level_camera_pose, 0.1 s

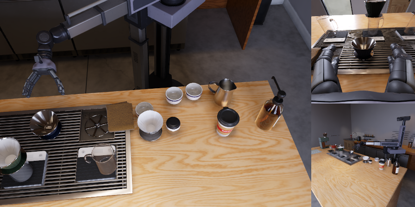R -480 926 724, 9 34 -94, -100 1 -9, 126, tips 18 -74 147, 18 74 147, -18 74 147, -18 -74 147. Camera 1052, 0 81 58, 100 0 0
R380732431509534406400501491126t500500500i500500500m500500500r500500500

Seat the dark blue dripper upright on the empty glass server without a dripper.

R380738431509532406400501491126
